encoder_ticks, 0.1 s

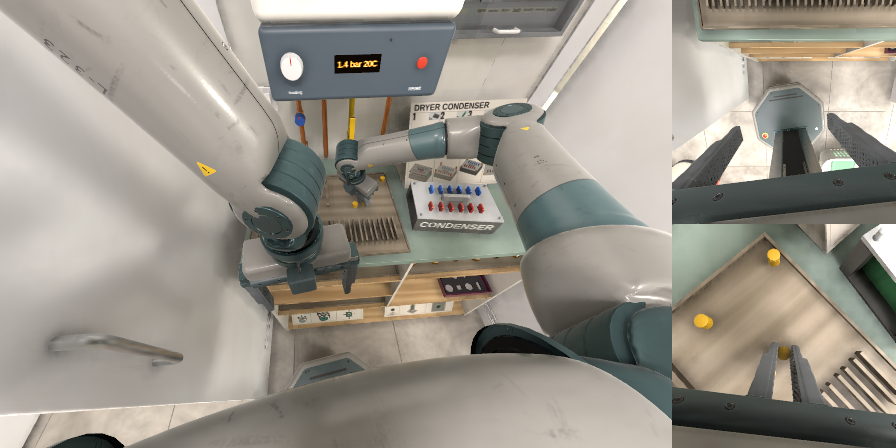R joints 84 32 -107 97 -115 84 -50, 654 -244 28, 19 -32 -93, -86 -51 0, 19. L joints 147 -5 -122 142 -61 29 -68, 280 -3 233, 0 0 -100, 0 -100 0, 128. Torso joints 757. Camera 128 -18 634, 59 -13 -80, -22 -97 0
3007,2411,830,3150,735,3008,1481,19,3723,1989,661,3664,1359,2378,1271,128,757

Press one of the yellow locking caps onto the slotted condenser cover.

3040,2429,843,3195,760,3040,1489,0,3723,1989,661,3664,1359,2377,1272,128,757
